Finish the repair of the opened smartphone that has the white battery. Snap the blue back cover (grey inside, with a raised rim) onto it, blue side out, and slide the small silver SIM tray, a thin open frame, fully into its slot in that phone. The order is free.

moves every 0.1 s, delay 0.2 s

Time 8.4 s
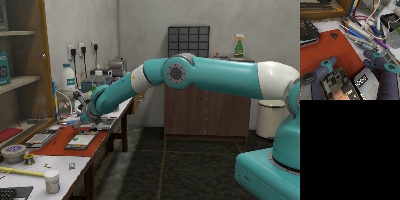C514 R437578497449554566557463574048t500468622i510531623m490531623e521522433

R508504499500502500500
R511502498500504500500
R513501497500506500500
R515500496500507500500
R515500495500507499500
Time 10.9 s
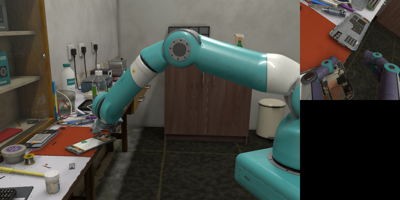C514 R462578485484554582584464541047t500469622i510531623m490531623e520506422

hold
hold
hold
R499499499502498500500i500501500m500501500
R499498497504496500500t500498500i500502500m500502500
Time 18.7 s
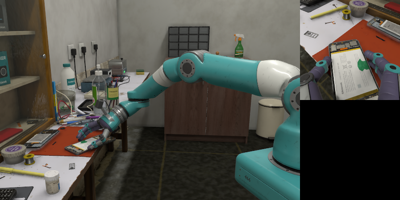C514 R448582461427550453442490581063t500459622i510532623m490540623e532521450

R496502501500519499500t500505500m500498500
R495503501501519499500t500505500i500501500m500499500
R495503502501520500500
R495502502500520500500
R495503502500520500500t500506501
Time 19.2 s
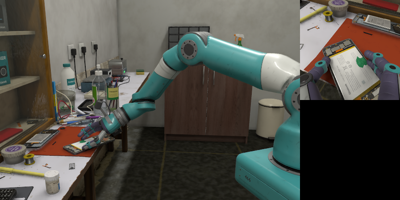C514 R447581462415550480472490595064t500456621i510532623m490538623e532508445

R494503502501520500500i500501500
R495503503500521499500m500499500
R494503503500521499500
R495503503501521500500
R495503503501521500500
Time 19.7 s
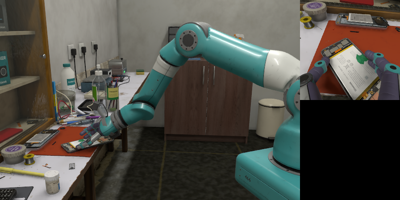C514 R445581463414550508504491599066t500456622i510533623m490540623e529502438

R495503504500521499500
R495503504500521499500
R495503504501521500500
R496503504501521500500
R495503505500521500500
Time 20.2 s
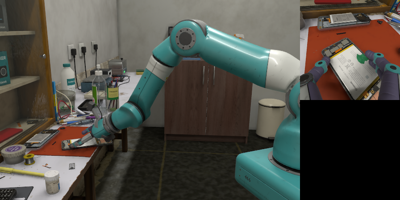C514 R444581465421550536537490593066t500457622i510533623m490542623e525501429

R494503505500521500500
R494503504500521500500t500508500i500499500m500494500
R494503504501521499500
R493503505501521499500t500510500i500498500m500492500
R492503506500521500500m500491500
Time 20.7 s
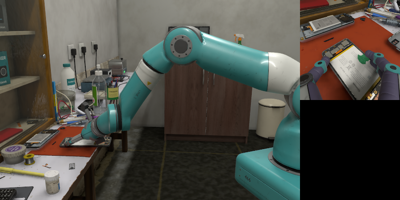C514 R441581468437550560565491576068t500456622i510533623m490544623e520504421

R491503506500520500500
R491503505500520500500
R492503503500517500500
R494503502500512499500m500490500
R497503502500508499500t500507501
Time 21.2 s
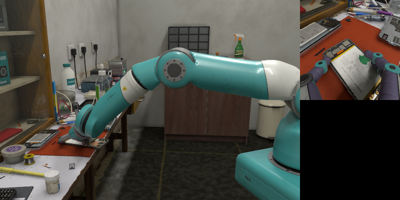C514 R438581470460550577586491551067t500457622i510532623m490546623e515517416

Rt500508501
hold
Ri500499500m500488501
Rt500509500m500487501
Rt500508500i500501500m500488501
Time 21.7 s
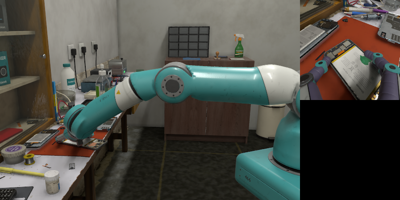C514 R436581470466550580589490544067t500458622i510532623m490548623e514525414

R501501502t500503500i500506500m500491500
R501499503501500499500t500498500i500512500m500496500
R500497503501498498500t500496500i500513500m500498500
R498496503501493497500t500495501i500510500
R497496502502488495500
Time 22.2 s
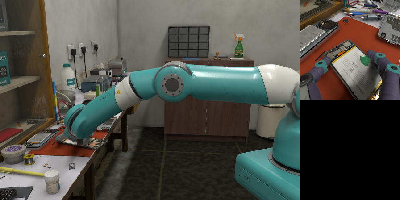C514 R436581471465550579589489545070t500457622i510539623m490545623e514525414

R497497501502485493500t500498500
R496498501502484493500
R496501502501486495500
R497505503501489497500m500501500
R499506504500492499500
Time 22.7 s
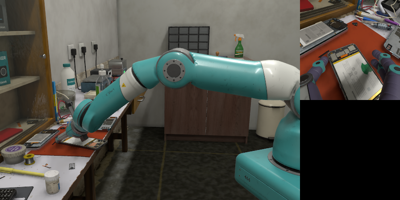C514 R434579471453551572575479563079t500452622i510546623m490545623e516517417

R501505505500494500500
R502504508500496500500
R503504510500497499500t500502501
R505504513500497499500t500503501
R506504514500498499500t500505501
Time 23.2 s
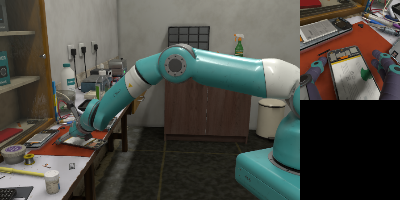C514 R434581473445552566566479572082t500450622i510546623m490546623e517515420

R505504514501498499500t500507501
R505504513t500508501
R505503510501499499500t500508501i500501500
R503501506t500509501
R502497501499499500500t500507501i500502500m500502500
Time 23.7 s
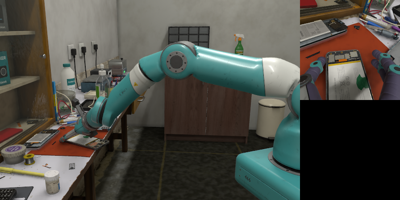C514 R436581479442552563563480575082t500449622i510546623m490546623e519514425

R504493497496498503500
R513491492495496504500t500501501i500503500m500503500
R523494486494493504500t500497500i500502500
R530498481493491504500t500494500i500502500m500502501
R533499479493490503500m500502500
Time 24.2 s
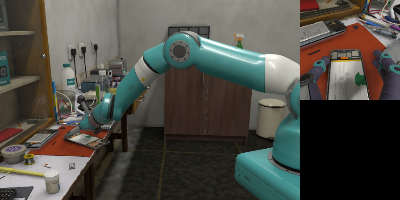C514 R440578478437553557560486579079t500455623i510548623m490548623e521508426

R533500478494489503500t500496500i500502500m500502500
R533500479494489503500
R528500481494491503500t500498500
R521499486496493502500
R512500492498496501500
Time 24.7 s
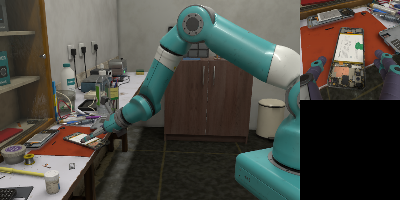C514 R456578467425554539545499589087t500449623i510551624m490551623e529493429

R505500497
hold
hold
hold
R500502499
R500504499500499500500
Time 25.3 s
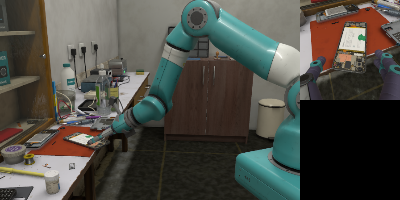C514 R461578463423554534541502591089t500448623i510551624m490551623e532489430

R499506498499498501500
R498506496
R497505494
R495503492500501500500
R494501492500503500500
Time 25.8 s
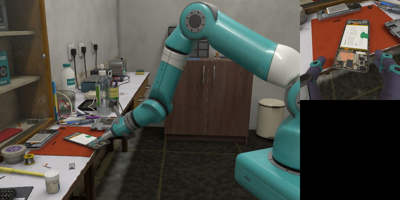C514 R460580462422554532539503592089t500448623i510551624m490551623e531491430

R492500491500504500500
R491500489500505500500
R491501488500505500500m500497501
R491500489500505500500m500496501
R491500490500505500500m500495501
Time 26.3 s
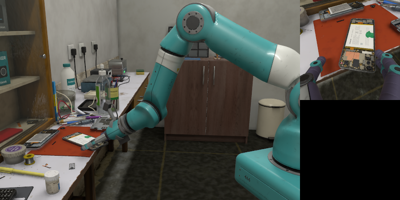C514 R457581457424554537545503589090t500448623i510551624m490555622e528492426

R490500490500505500500
R490500490500505500500m500494502
R491500491500505500500m500493502
R491500492500505500500
R493501493500504500500m500493501
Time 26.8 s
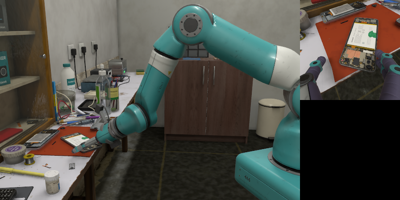C514 R452581452428554543553503585090t500448623i510551624m490555623e525493419

R495500495500503500500m500493501
R497500497m500492501
hold
hold
hold
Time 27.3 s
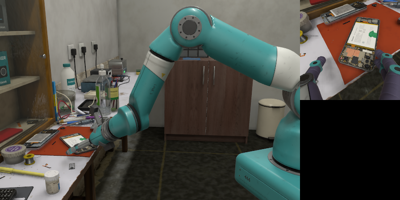C514 R450581450430554547558503582089t500447623i510551624m490552623e523494415

R499500500
R498500499
R497500498
R497500498t500498499i500502499m500496501
R498498499m500497501
R500495500t500496500i500505500m500501502
R500489500m500502501
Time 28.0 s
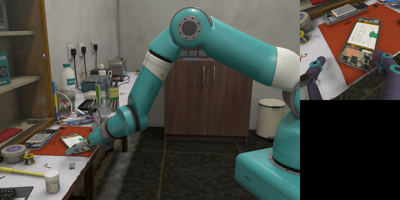C514 R449581449430554547557502582090t500447622i510552623m490551623e523495415

R500484500t500498500m500503500
R500484500t500498500i500502500m500505499
R500488500m500505499
Rm500504499
R500498500
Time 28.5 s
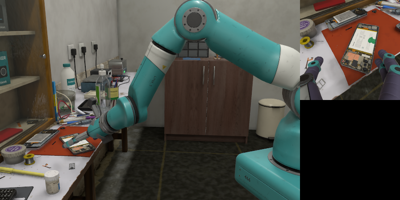C514 R449575449430554547557503582097t500443622i510557623m490553624e525491414

hold
hold
Rm500501500
Rt500498500i500502500m500502500
Rt500496500i500504500m500504500
Rt500496500i500504500m500504500
Rt500497500i500503500m500503500
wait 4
R500499500498500500500i500499500m500499500
R500498499496500500500t500502500i500498500m500498500
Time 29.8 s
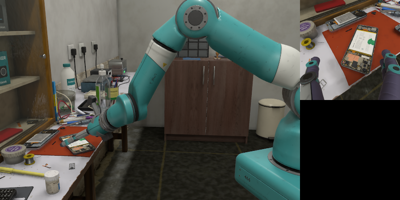C514 R449573449430554547557503582106t500436622i510563623m490563623e526490414

R500496498494500500500t500505501i500496501m500497501
R500495496491500499500t500503500i500497500m500497500
R500494495488500499500t500502501i500498501m500498501
R500493495487500498500t500505501i500495501m500495501
R501493494486500498500t500504499i500496499m500496499
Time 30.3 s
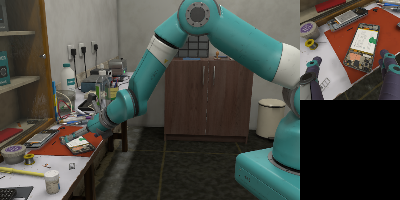C514 R449572448431558543558509581104t500440623i510559624m490560624e528487415

R501494494486500497500i500497499m500497499
R501495494487501497500t500502499i500498499m500498499
R500495494488501496500t500503500i500496500m500496500
R499496494488501496500t500503500i500495500m500495500
R499497495488500496500t500503500i500495500m500495500
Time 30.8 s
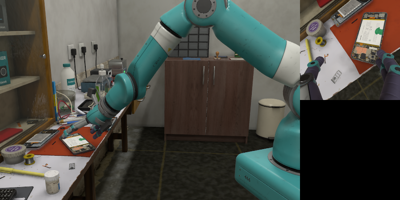C514 R449569445434569528559526576095t500445622i510554623m490554623e531483416

R500497495489501495500t500503500i500495500m500496500
R500497494490501494500t500507500i500495500m500495500
R500498494491502493500i500495500m500495500
R500499494491502493500t500506500i500495499m500495500
R500500494492502493500t500506496i500495497m500495498
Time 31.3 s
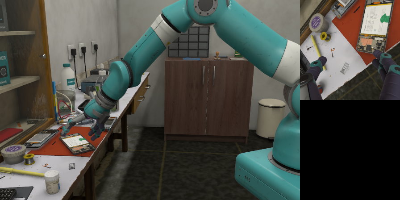C514 R449568442440579514563535569082t500451622i510547623m490548623e533482418

R500500494492502492500t500504497i500494495m500495497
R500501494493503492500t500505495i500495494m500495494
R500501494493503492500i500496494m500496494
R500502494494503491500t500505494i500496494m500496494
R499502494495504491500i500496494m500496494
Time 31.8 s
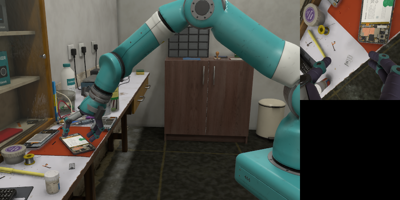C514 R450568439452588505571536561064t500459619i510538618m490539620e531485418

R499503493495504491500i500496495m500495494
R500503493496504491500t500503496i500495496m500495495
R500504494496505491500t500506495m500496497
R500505494497506491500t500502501i500499499m500499499
R499506494498506491500t500502502i500497499m500497498
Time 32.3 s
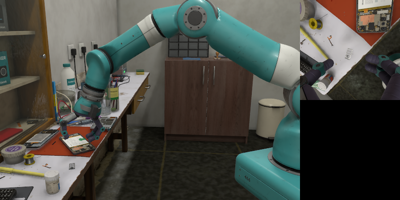C514 R450569435467594499580529553051t500465612i510531610m490531611e527490418

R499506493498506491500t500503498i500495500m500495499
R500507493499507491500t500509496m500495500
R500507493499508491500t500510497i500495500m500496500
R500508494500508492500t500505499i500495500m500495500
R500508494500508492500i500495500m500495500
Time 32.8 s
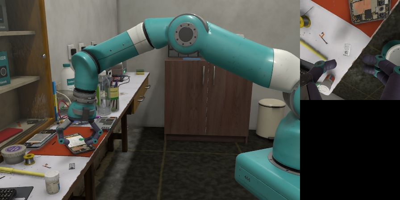C514 R450572432482598498589517542039t500472609i510526609m490526609e522499417

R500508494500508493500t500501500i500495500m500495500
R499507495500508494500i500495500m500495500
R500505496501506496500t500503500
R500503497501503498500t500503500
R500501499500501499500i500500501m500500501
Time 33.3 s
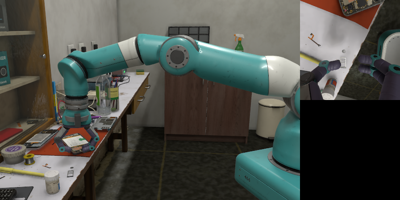C514 R450576429495600500596505529026t500478608i510519609m490519609e517511415

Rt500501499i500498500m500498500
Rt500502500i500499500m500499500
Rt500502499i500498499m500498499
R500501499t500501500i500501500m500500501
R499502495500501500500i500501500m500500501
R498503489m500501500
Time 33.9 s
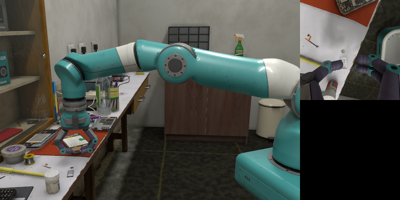C514 R450577428498600500597502526020t500482608i510516609m490517609e516514415

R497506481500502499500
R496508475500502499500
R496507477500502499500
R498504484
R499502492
